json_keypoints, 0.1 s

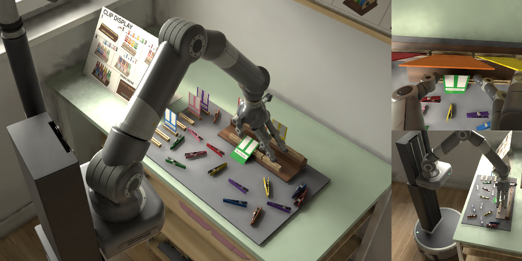R 635 140 60, 6 -1 -100, 21 -98 2, 76, tips 0 -50 176, 30 125 157, 0 49 178, -30 124 157. Base. Camera -231 -852 1361, 38 61 -69, 84 -54 0
{"arm": {"points": [627.4, 141.9, 179.8, 624.6, 187.3, 58.8, 644.5, 93.5, 61.2], "thumb": [0.0, -50.3, 176.1], "index": [30.3, 124.6, 157.1], "middle": [0.0, 48.9, 178.1], "ring": [-30.3, 124.3, 156.9]}, "base": [0.0, 0.0, 0.000]}

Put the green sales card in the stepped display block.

{"arm": {"points": [627.7, 141.8, 179.5, 625.5, 184.7, 58.6, 644.3, 96.1, 60.8], "thumb": [0.0, -46.3, 176.1], "index": [30.3, 124.4, 157.3], "middle": [0.0, 44.9, 178.1], "ring": [-30.3, 124.4, 156.9]}, "base": [0.1, 0.0, 0.000]}
